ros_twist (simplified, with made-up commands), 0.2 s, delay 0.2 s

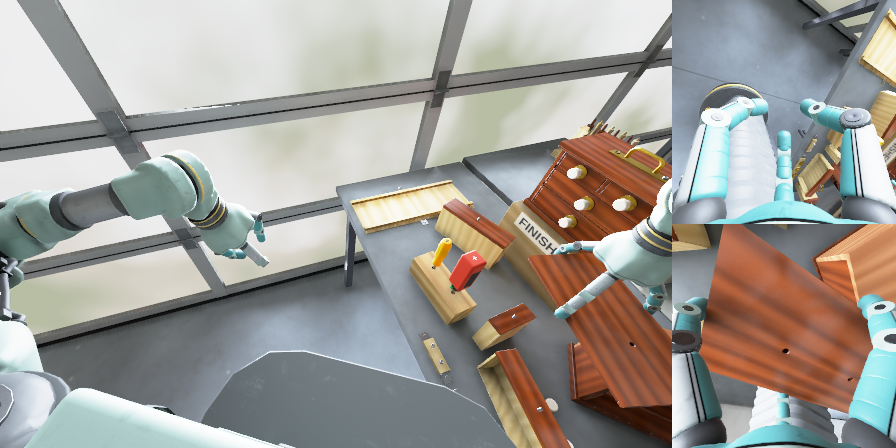R 469 -393 1040, 0 0 -100, -96 -27 0, 142, tips 0 -88 142, 79 43 141, -79 43 141. L 405 269 1050, 28 -14 -95, 95 -8 29, 43, tips 0 30 147, 26 -15 147, -26 -15 147. Base. Head 13 47. Camera 103 18 1512, 66 16 -73, 23 -97 0

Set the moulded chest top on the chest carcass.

right_twist: {linear: {x: -0.007, y: -0.025, z: -0.001}, angular: {x: 0.00, y: 0.00, z: -0.22}}
right_gripper: {position: 0.142}
right_thumb: {thumb_x: 0.000, thumb_y: 0.000, thumb_z: 0.000}
right_index: {index_x: 0.000, index_y: 0.000, index_z: 0.000}
right_middle: {middle_x: 0.000, middle_y: 0.000, middle_z: 0.000}
left_twist: {linear: {x: -0.003, y: 0.000, z: 0.001}, angular: {x: 0.00, y: 0.00, z: 0.00}}
left_gripper: {position: 0.043}
left_thumb: {thumb_x: 0.000, thumb_y: 0.000, thumb_z: 0.000}
left_index: {index_x: 0.000, index_y: 0.000, index_z: 0.000}
left_middle: {middle_x: 0.000, middle_y: 0.000, middle_z: 0.000}
cmd_vel: {linear: {x: 0.000, y: 0.000}, angular: {z: 0.00}}
head: {pan: 0.00, tilt: 0.00}
